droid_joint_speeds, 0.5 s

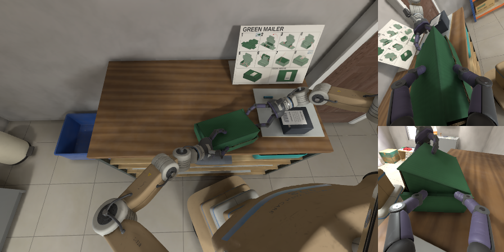R joints 67 55 -95 82 -21 48 135, 416 -192 91, 6 93 -36, 100 -6 0, 55, tips 0 -36 146, 0 36 147. L joints 59 38 -83 106 -23 3 111, 363 -14 108, 10 -91 -41, -83 16 -54, 55, tips 0 33 145, 0 -39 147. Torso joints 489. Base. Camera 193 235 810, 39 -17 -91, -39 -92 0

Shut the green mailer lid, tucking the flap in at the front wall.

[0.00, 0.00, 0.00, 0.01, 0.00, 0.00, 0.00, 0.55, 0.000, 0.000, 0.000, 0.000, 0.000, 0.000, 0.08, -0.14, 0.05, -0.24, -0.36, 0.26, 0.61, 0.65, 0.000, 0.000, 0.000, 0.000, 0.000, 0.000, 0.000, 0.000, 0.000, 0.000]
